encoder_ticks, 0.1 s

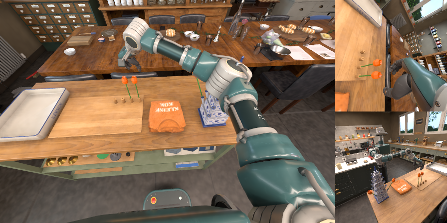R joints 85 9 -75 71 62 -64 -3, 674 123 278, 30 -18 -94, 51 86 0, 48, tips 15 15 124, 24 78 126, 6 79 126, -10 41 66, -21 39 60. Torso joints 769. Base. Camera 128 -7 641, 58 -4 -81, -7 -100 0
3019,2155,1191,2861,2751,1315,2014,48,15,15,124,24,78,126,6,79,126,-10,41,66,-21,39,60,769,0,0,2048

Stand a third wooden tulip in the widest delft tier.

3014,2062,1178,2778,2715,1339,2018,48,15,15,124,24,78,125,6,79,126,-10,41,66,-21,39,60,769,0,0,2048
